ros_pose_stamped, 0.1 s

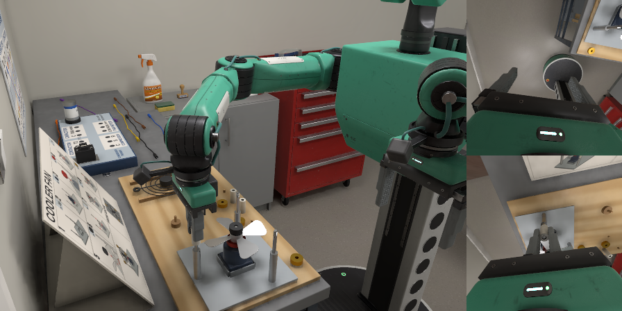R 702 91 144, -1 0 -100, 0 -100 0, 17. L 436 356 264, 0 0 -100, 0 -100 0, 110. Base. Camera 903 649 605, -41 -80 -44, -89 45 1
right_pose: {position: {x: 0.7017, y: 0.0907, z: 0.1441}, orientation: {x: 1.000, y: 0.001, z: -0.003, w: 0.001}}
right_gripper: {position: 0.0167}
left_pose: {position: {x: 0.4360, y: 0.3562, z: 0.2637}, orientation: {x: 1.000, y: 0.000, z: -0.001, w: 0.001}}
left_gripper: {position: 0.1100}
base: {forward: 0.0000, left: 0.0000, turn_left: 0.000}

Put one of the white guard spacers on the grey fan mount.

right_pose: {position: {x: 0.7010, y: 0.0910, z: 0.1380}, orientation: {x: 1.000, y: 0.001, z: -0.003, w: 0.002}}
right_gripper: {position: 0.0000}
left_pose: {position: {x: 0.4359, y: 0.3562, z: 0.2637}, orientation: {x: 1.000, y: 0.000, z: -0.002, w: 0.001}}
